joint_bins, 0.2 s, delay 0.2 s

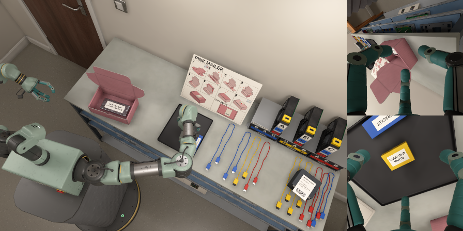R joints 91 72 -100 88 -119 98 55, 457 -506 77, -1 1 -100, -36 93 1, 123, tips 0 -69 146, 60 34 147, -60 35 147. L joints 50 76 -48 106 -83 92 82, 393 303 159, -4 -71 -70, 4 70 -71, 50, tips 0 33 147, 28 -16 146, -28 -16 146. Torso joints 396. Base. Camera -84 -607 1492, 39 13 -91, 30 -95 0

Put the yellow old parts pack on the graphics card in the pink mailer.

128 128 128 128 128 128 128 220 128 128 128 128 128 128 128 128 128 128 128 128 128 128 128 128 90 128 128 128 128 128 128 128 128 128 128 128 128 128
